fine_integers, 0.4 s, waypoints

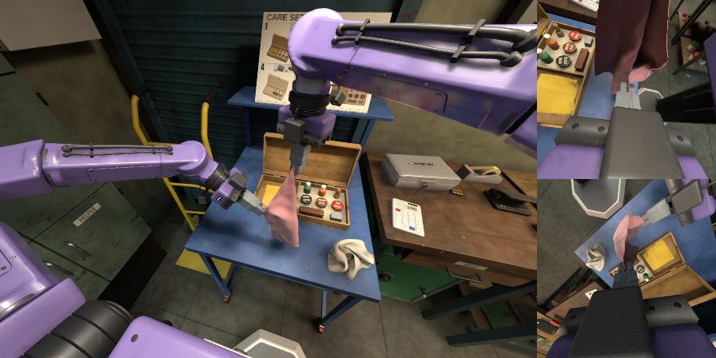R 443 43 1156, -8 1 -100, 42 91 -2, 2. L 406 125 1018, -1 -79 -61, -100 -3 5, 2. Base. Camera 129 23 1412, 69 20 -69, 27 -96 0
44307,4340,115628,-6525,-29957,103,178,40620,12518,101813,17114,-16213,7811,180,0,0,0

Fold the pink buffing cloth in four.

42472,3133,114450,-11115,-28824,125,114,39757,14637,103404,18483,-17754,6185,112,5,-1,1
